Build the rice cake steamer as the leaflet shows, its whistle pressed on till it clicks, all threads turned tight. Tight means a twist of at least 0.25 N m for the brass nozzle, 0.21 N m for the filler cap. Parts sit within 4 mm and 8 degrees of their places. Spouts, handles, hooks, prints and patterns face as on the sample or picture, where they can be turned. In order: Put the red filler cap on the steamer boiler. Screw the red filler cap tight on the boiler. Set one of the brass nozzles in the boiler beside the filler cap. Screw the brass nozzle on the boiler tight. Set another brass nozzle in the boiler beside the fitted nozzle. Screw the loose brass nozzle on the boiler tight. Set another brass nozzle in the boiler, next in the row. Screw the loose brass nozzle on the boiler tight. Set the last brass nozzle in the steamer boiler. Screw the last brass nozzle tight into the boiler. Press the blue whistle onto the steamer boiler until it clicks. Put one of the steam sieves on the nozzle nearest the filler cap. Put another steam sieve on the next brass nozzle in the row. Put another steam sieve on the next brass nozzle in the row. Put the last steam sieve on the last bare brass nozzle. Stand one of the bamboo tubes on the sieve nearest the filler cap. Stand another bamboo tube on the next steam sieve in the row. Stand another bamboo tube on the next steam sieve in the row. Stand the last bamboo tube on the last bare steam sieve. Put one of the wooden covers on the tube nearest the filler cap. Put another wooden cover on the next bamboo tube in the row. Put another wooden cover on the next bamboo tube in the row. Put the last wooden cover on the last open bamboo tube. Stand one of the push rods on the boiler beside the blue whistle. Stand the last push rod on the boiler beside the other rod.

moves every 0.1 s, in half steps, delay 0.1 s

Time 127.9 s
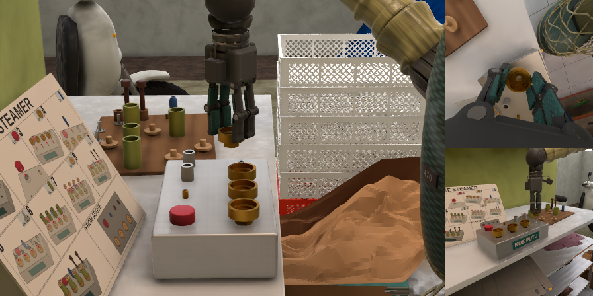C521 R505610558499600501573501432045e530526672

R509504492
R502502498
hold
hold
R500512500
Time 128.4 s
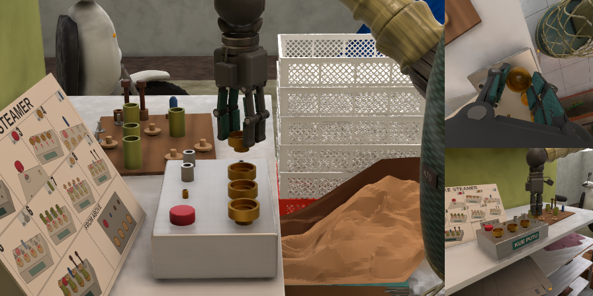C521 R507611557500600500575500433045e529525671

R500522500
R500524500
R500518500
R502510500
R500506498
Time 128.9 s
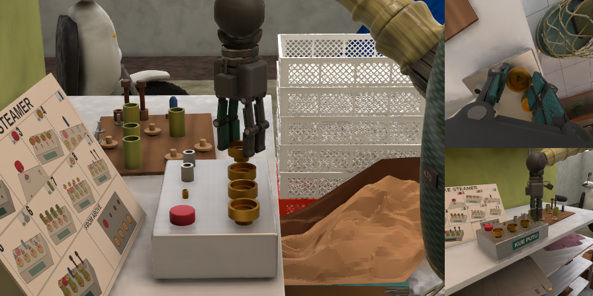C521 R507616557500600500575500433045e528527670

R500508498
R500508500
R500508500
R502506500
hold
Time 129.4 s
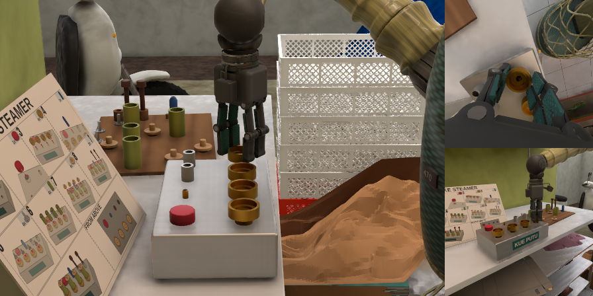C521 R506618557500600500575500433045e527527670

hold
R502502498500526500500
R502502498500556500500
R502500498500584500500e518468486
R502502498500602500500
R502502498500612502500
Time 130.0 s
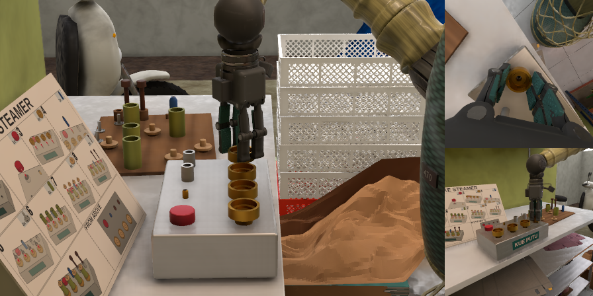C521 R506618557500600500527500404045e531520667

R502502498500612502500e533446469
R502502498500614500500
R502502498500616500500
R502502498500618500500e543438451
R502502498500618500500
